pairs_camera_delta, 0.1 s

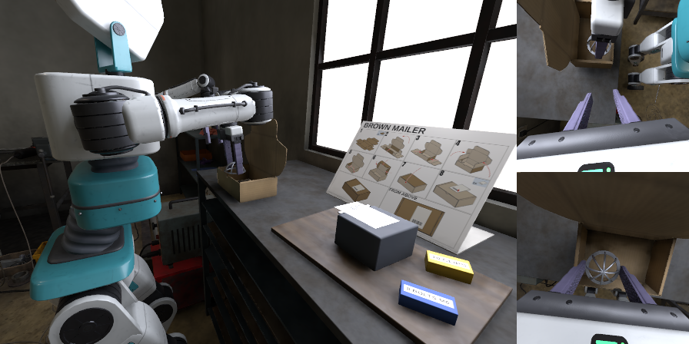R -92 -15 926, 9 94 33, 49 24 -84, 81. L -193 -138 1041, 14 99 1, -77 11 -63, 50. Base. Camera 324, 1 -96 -28

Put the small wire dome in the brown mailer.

R: position x=+0 y=+36 z=+14 rotation rx=+0.1 ry=+0.5 rz=+0.0 grip=-5 | L: position x=+0 y=+0 z=+1 | base forward=+0 left=+0 turn_left=+0.0
